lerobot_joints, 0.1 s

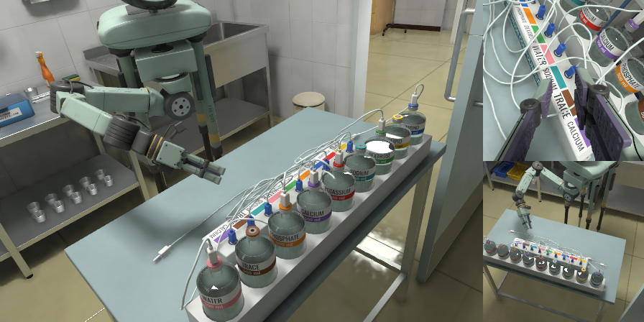R joints 81 110 -86 111 -23 47 -92, 716 16 168, 30 78 -54, 90 -4 44, 26. Torso joints 588. Base. Camera 1464 -99 666, -82 21 -53, 31 94 -12
{"j1.pos": 81.0, "j2.pos": 110.3, "j3.pos": -86.3, "j4.pos": 110.9, "j5.pos": -23.0, "j6.pos": 46.7, "j7.pos": -91.7, "grip.pos": 22, "t1.pos": 587.9, "forward.pos": 0.0, "left.pos": 0.0, "turn_left.pos": 0.0}

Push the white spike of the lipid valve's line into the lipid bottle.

{"j1.pos": 81.0, "j2.pos": 109.7, "j3.pos": -84.4, "j4.pos": 106.1, "j5.pos": -31.1, "j6.pos": 58.4, "j7.pos": -91.2, "grip.pos": 22, "t1.pos": 588.1, "forward.pos": 0.0, "left.pos": 0.0, "turn_left.pos": 0.0}
